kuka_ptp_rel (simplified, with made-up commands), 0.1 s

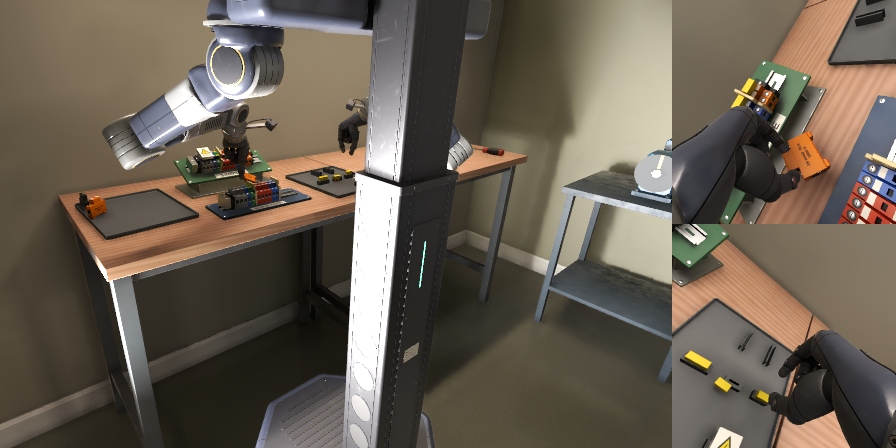R joints 88 44 -72 108 47 -76 0, 456 -370 928, 4 1 -100, 100 4 4, 11, tips 15 28 124, 15 65 125, 6 43 74, -10 40 66, -21 39 60. L joints 28 60 -87 93 36 -63 35, 519 3 890, 6 2 -100, -84 54 -4, 12, tips 15 -26 124, 15 -64 125, 6 -44 67, -10 -41 60, -21 -40 54. Torso joints 592. Base. Camera -579 570 1235, 70 -60 -39, -65 -76 3

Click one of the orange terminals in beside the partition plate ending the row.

L: PTP_REL {A1 0.61, A2 1.78, A3 0.68, A4 2.50, A5 0.52, A6 -3.13, A7 1.73}
L: GRIP(0.1)
